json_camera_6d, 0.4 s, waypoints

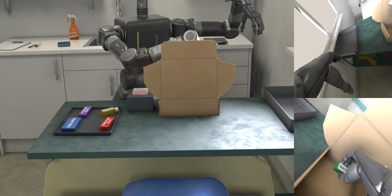R 231 -55 1735, 4 95 32, 3 32 -95, 25, tips 15 26 125, 21 67 125, 4 66 125, -13 65 122, -28 64 109. L 542 -353 2028, 4 95 32, -45 -27 85, 96, tips 15 12 123, 21 -106 124, 4 -106 125, -13 -107 122, -28 -104 102. Base. Camera 628, -4 -95 -32
{"right": {"position": [0.231, -0.055, 1.735], "rotation": [0.999, -0.044, 0.017, 0.030, 0.315, -0.949], "gripper": 0.025, "thumb": [0.015, 0.026, 0.125], "index": [0.021, 0.067, 0.125], "middle": [0.004, 0.066, 0.125], "ring": [-0.013, 0.065, 0.122], "little": [-0.028, 0.064, 0.109]}, "left": {"position": [0.542, -0.353, 2.028], "rotation": [-0.894, 0.172, -0.413, -0.446, -0.269, 0.854], "gripper": 0.096, "thumb": [0.015, 0.012, 0.123], "index": [0.021, -0.106, 0.124], "middle": [0.004, -0.106, 0.125], "ring": [-0.013, -0.107, 0.122], "little": [-0.028, -0.104, 0.102]}, "base": [0.000, 0.000, 0.000]}

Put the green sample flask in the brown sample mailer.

{"right": {"position": [0.268, -0.055, 1.731], "rotation": [0.998, -0.024, -0.055, -0.044, 0.320, -0.947], "gripper": 0.011, "thumb": [0.014, 0.041, 0.121], "index": [0.021, 0.059, 0.124], "middle": [0.004, 0.064, 0.124], "ring": [-0.012, 0.063, 0.122], "little": [-0.028, 0.064, 0.109]}, "left": {"position": [0.543, -0.353, 2.028], "rotation": [-0.894, 0.170, -0.413, -0.446, -0.269, 0.854], "gripper": 0.096, "thumb": [0.015, 0.012, 0.123], "index": [0.021, -0.106, 0.124], "middle": [0.004, -0.106, 0.125], "ring": [-0.013, -0.107, 0.122], "little": [-0.028, -0.104, 0.102]}, "base": [0.000, 0.000, 0.000]}
